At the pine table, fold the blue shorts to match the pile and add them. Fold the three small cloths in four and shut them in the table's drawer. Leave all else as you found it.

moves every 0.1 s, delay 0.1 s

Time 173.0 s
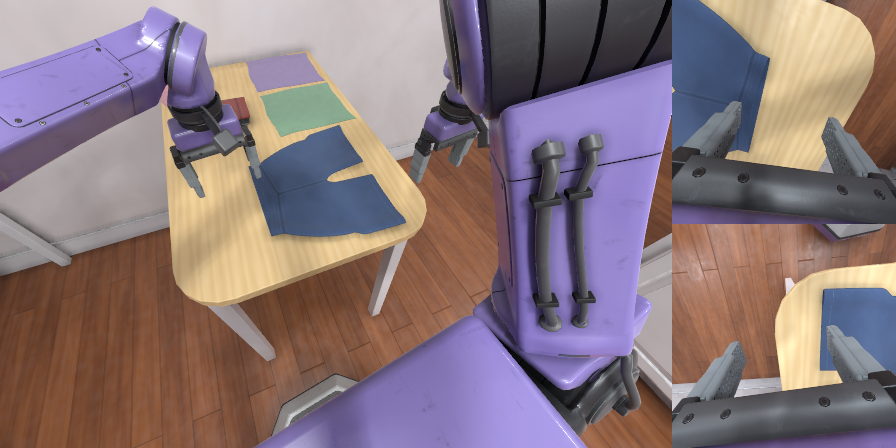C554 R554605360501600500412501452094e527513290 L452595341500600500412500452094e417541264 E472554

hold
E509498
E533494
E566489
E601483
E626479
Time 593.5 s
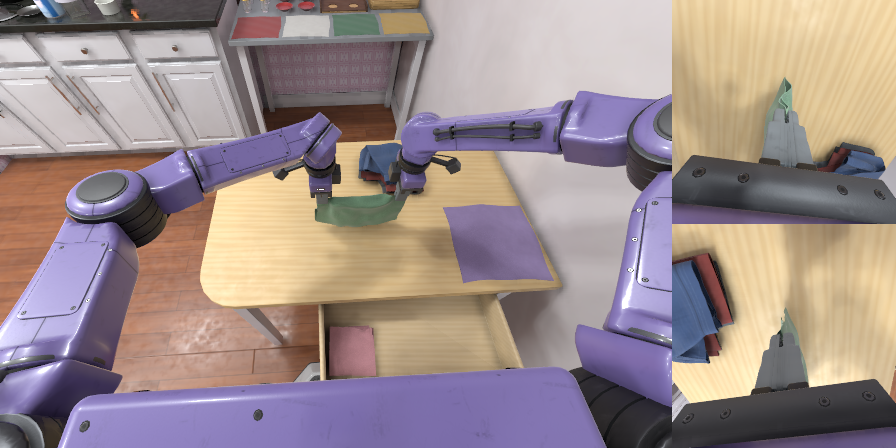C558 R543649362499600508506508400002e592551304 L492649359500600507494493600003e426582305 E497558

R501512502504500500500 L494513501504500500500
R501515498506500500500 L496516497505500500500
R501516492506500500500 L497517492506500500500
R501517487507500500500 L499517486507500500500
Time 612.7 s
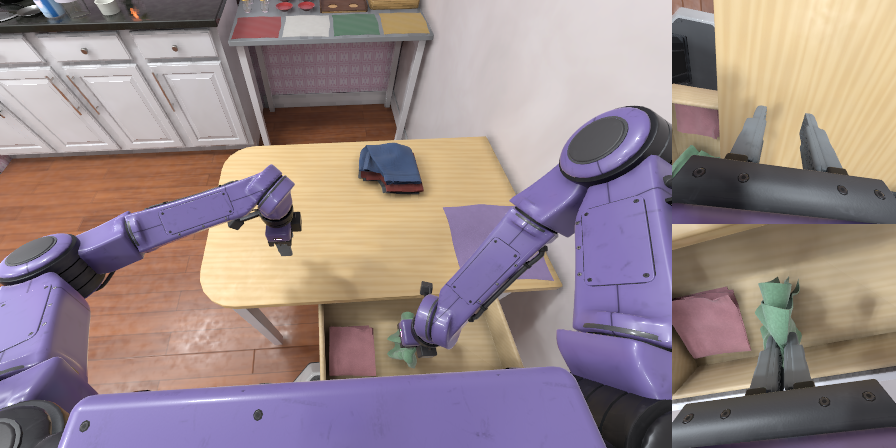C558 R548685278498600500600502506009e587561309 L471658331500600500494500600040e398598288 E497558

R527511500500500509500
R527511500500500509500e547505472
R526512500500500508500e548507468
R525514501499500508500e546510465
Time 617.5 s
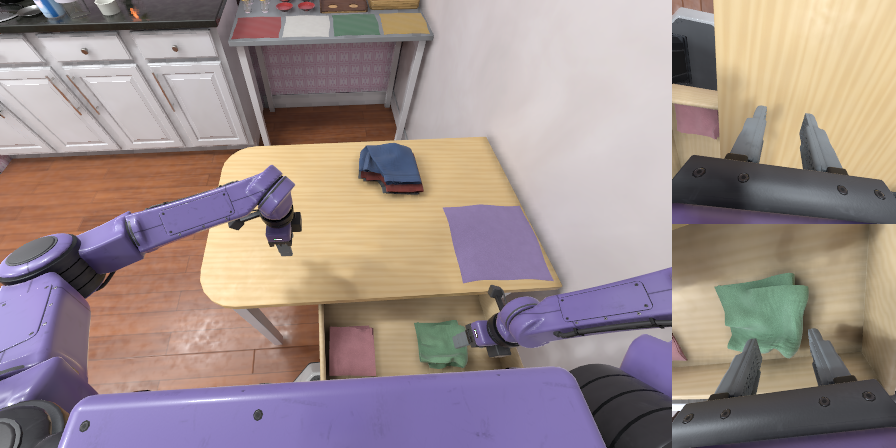C558 R584694280487599499599513506056e627564274 L471658331500600500494500600040e399598288 E497558

R477525501501500490500
R481526501501500492500
R484527501501500495500
R489524500
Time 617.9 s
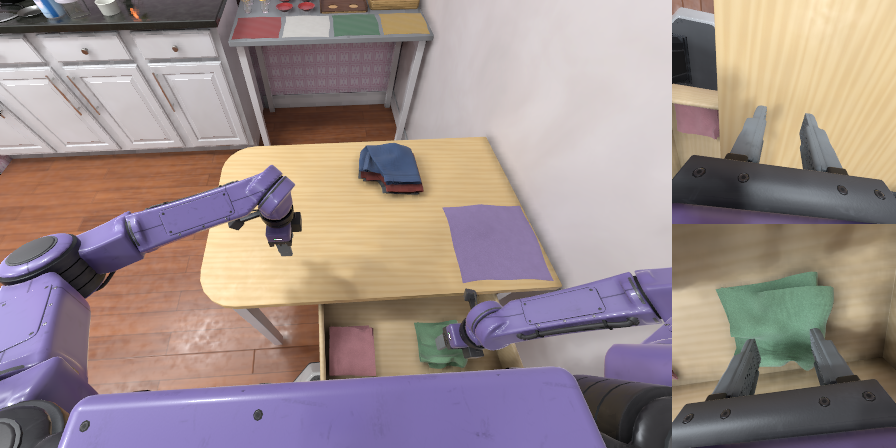C558 R577702281498600500600502507059e625578279 L471658331500600500494500600040e399598288 E497558

R493520500
R497516499
R498513499
R500510500500500500500
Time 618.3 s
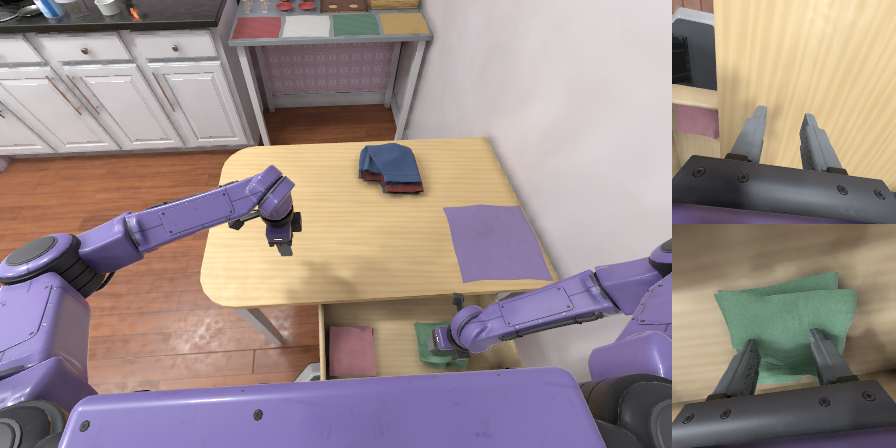C558 R574709281500600500600500506059e621585285 L471658331500600500494500600040e399598288 E497558

R500506500
R503504500
R506502500e503502495
R513502500
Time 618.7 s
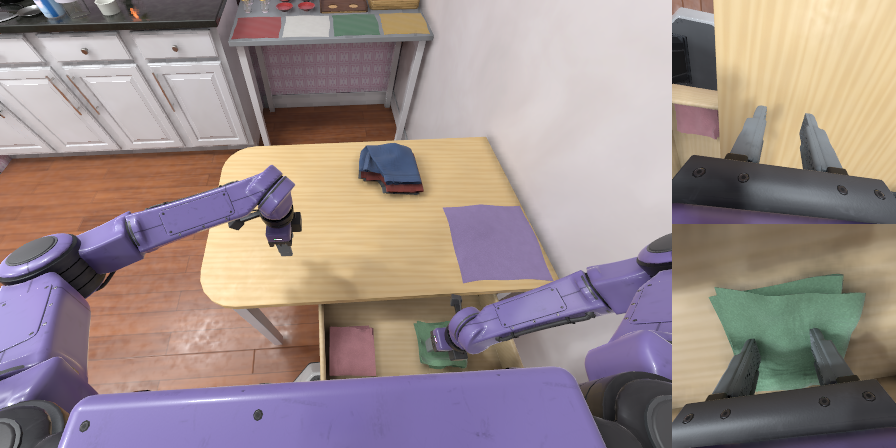C558 R574711281500600500600500506059e620586286 L471658331500600500494500600040e399598288 E497558

R519502501
R524502501
R527502501
R528502501
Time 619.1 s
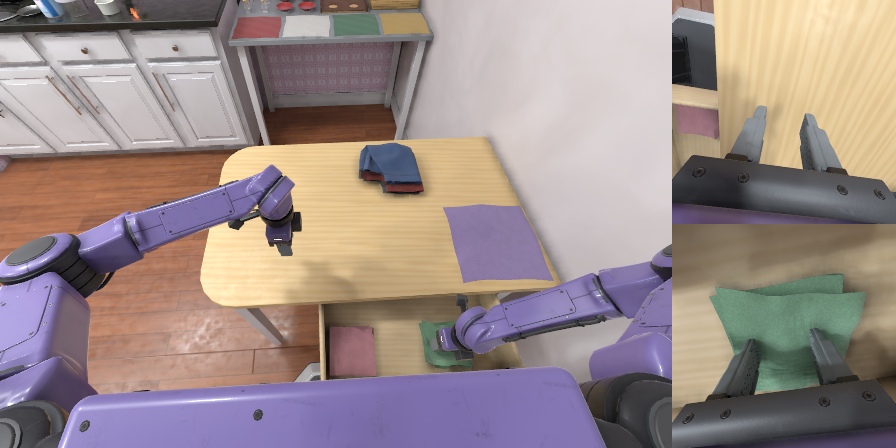C558 R578711281499600500600501506059e622584283 L471658331500600500494500600040e399598288 E497558

R529502501
R527502501
R525502501
R519502501
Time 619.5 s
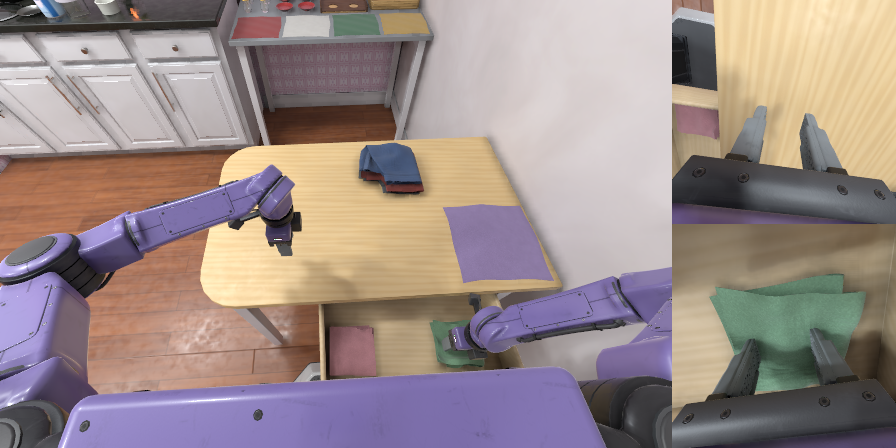C558 R586711282499600500600501506059e625581279 L471658331500600500494500600040e399598289 E497558

R515501501
R509497500
R506490500
R502476500e509481486
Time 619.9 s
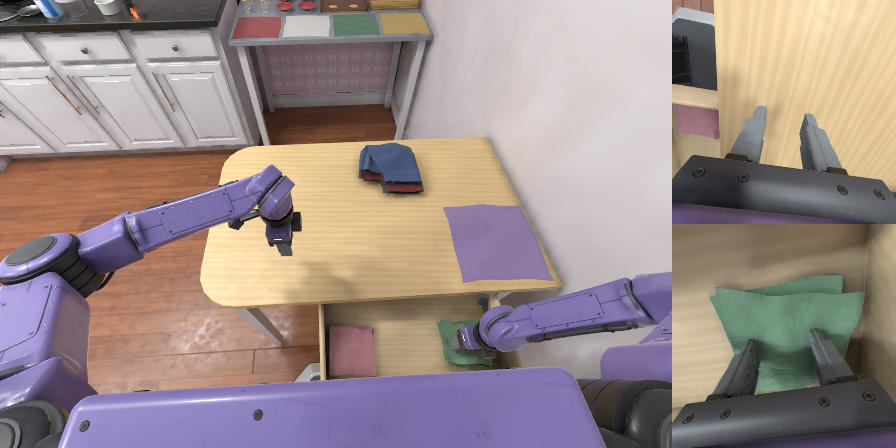C558 R591711282500600500600500506059e626580278 L471658331500600500494500600040e399598288 E497558

R500463500500500500497e510469481 Le500500500
R497450500e507456483
R497447499
R498458499
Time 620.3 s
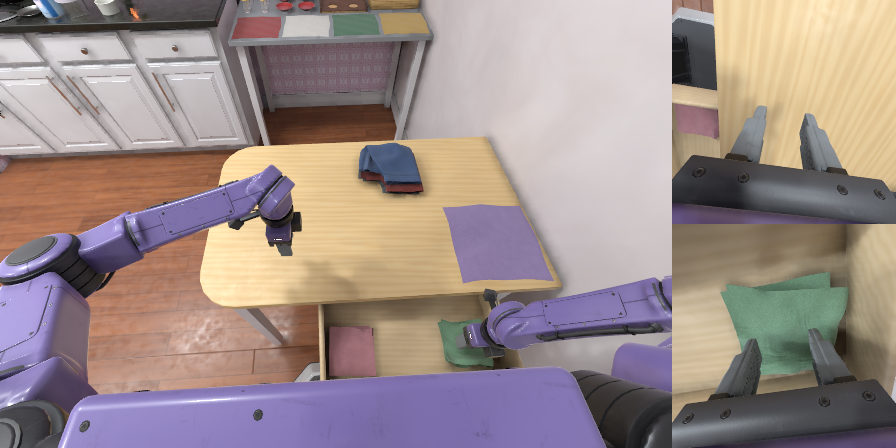C558 R592701282500600501600500506056e629572273 L471658331500600500494500600040e398598288 E497558

hold
hold
hold
R501499500
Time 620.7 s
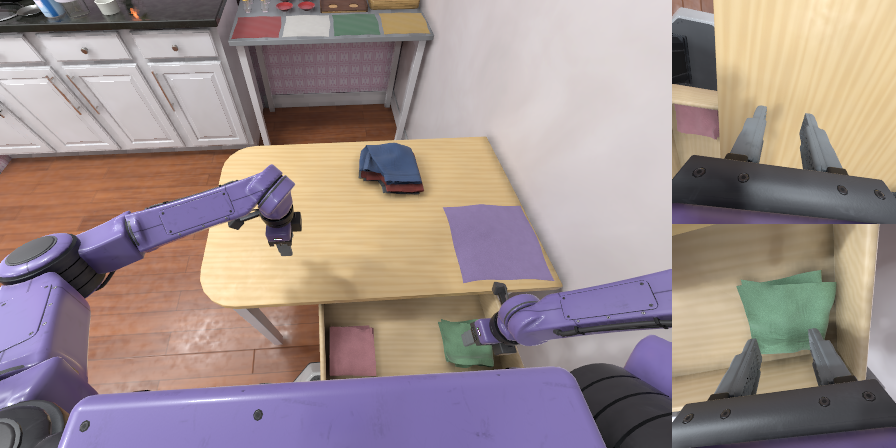C558 R592691282500600501600500506056e628561272 L471658331500600500494500600040e399598288 E497558

hold
hold
hold
hold
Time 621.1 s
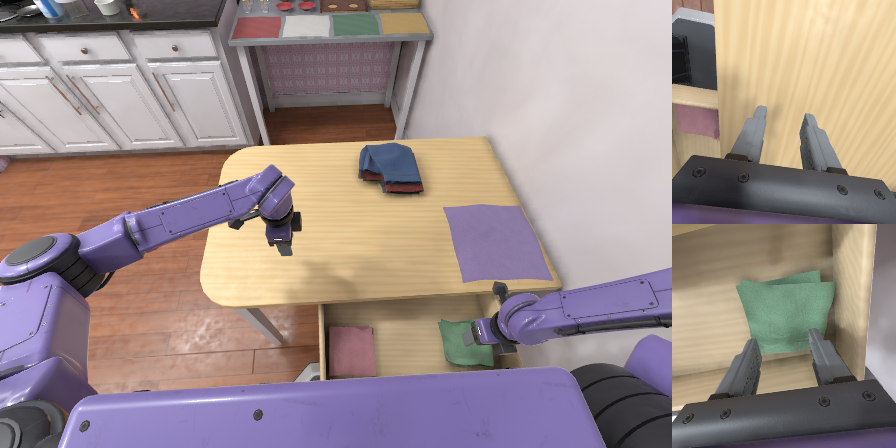C558 R592691282500600500600500506056e627560273 L471658331500600500494500600040e399598288 E497558

R500491502500502500500
R500481505500504500500
R500467509500507500500
R500458513500509500500
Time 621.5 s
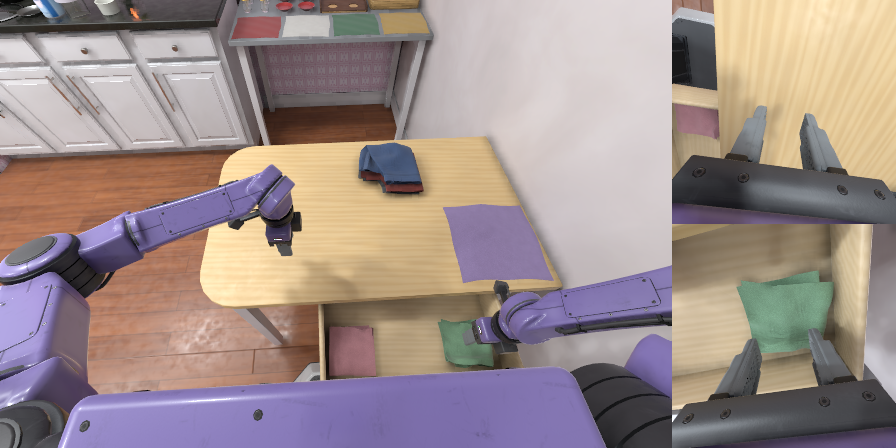C558 R591689282500600500600500505056e626558274 L470658331500600500494500600040e398598288 E497558

R501458517500511500500
R501464520500513500500
R502473524500517500500e470465513
R501480527500521500500e471474515
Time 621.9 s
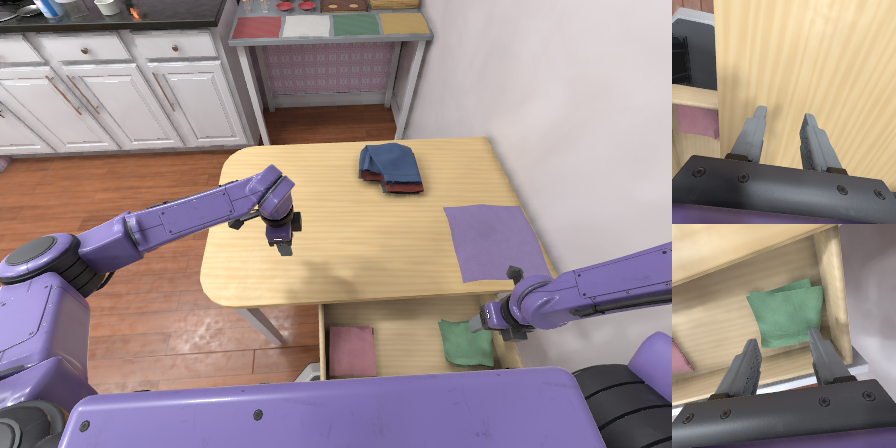C558 R592676287500600501600500494056e618542277 L471658331500600500494500600040e399598288 E497558

R502485531500524500500e468479520
R501488534500525500500e464482524
R501490537500525500500e467487522
R500490540500525500500
